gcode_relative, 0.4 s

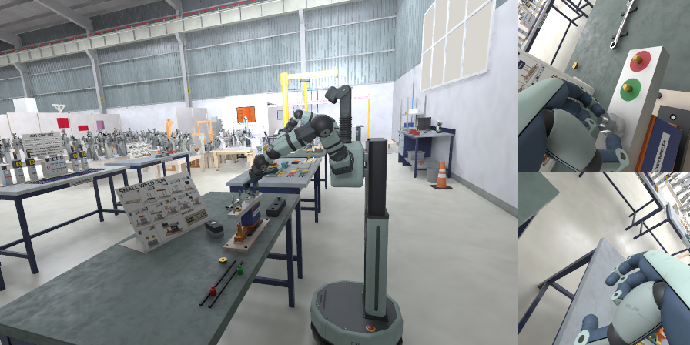R 509 -407 314, 0 0 -100, 98 -20 0, 26, tips 13 13 91, 13 66 91, 5 37 62, -8 34 55. L 477 379 163, 0 -1 -100, -85 52 -1, 14, tips 14 -21 90, 14 -58 91, 5 -37 62, -8 -34 55. Base. Camera 54 1549 518, 31 -93 -19, -95 -30 -6

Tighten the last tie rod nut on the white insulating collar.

T1 G91 G1 X-0.1 Y0.0 Z-0.1 A0.0 B0.0 C0.0 S25.9
T2 G91 G1 X-2.0 Y0.2 Z-0.4 A0.2 B0.3 C46.2 S13.8
